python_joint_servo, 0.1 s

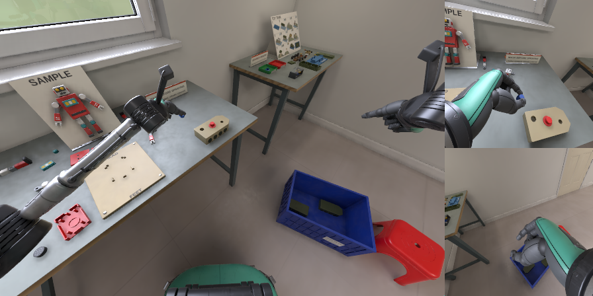R joints 45 99 -36 126 39 -74 145, 526 -471 192, 69 4 -72, 5 -100 -1, 16, tips 15 25 124, 15 69 126, 7 43 74, -10 40 66, -21 39 60. L joints 52 37 -43 113 10 -78 113, 638 126 139, 55 -48 -68, -66 -75 0, 1, tips 16 -35 124, 16 -58 125, 6 -45 63, -10 -42 56, -22 -42 51. Torso joints 168. Base. Head -2 36. Camera 184 -6 456, 66 -3 -75, -4 -100 1
right.servo_j([0.779, 1.725, -0.620, 2.192, 0.681, -1.283, 2.531])
right.gripper.move(0.016)
right.move_thumb(0.015, 0.025, 0.124)
right.move_index(0.015, 0.069, 0.126)
right.move_middle(0.007, 0.043, 0.074)
right.move_ring(-0.010, 0.040, 0.066)
right.move_little(-0.021, 0.039, 0.060)
left.servo_j([0.911, 0.648, -0.746, 1.975, 0.181, -1.353, 1.981])
left.gripper.move(0.001)
left.move_thumb(0.016, -0.035, 0.124)
left.move_index(0.016, -0.058, 0.125)
left.move_middle(0.006, -0.045, 0.063)
left.move_ring(-0.010, -0.042, 0.056)
left.move_little(-0.022, -0.042, 0.051)
torso.move(0.168)
base.move(0.000, 0.000, 0.000)
head.move(-0.040, 0.628)

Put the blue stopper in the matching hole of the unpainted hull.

right.servo_j([0.781, 1.723, -0.616, 2.201, 0.679, -1.295, 2.533])
right.move_index(0.015, 0.068, 0.126)
right.move_little(-0.022, 0.039, 0.059)
left.servo_j([0.905, 0.656, -0.741, 1.981, 0.185, -1.348, 1.982])
left.gripper.move(0.000)
left.move_thumb(0.017, -0.045, 0.121)
left.move_index(0.018, -0.050, 0.122)
left.move_middle(0.006, -0.045, 0.064)
left.move_ring(-0.010, -0.041, 0.057)
base.move(0.008, -0.031, -0.021)
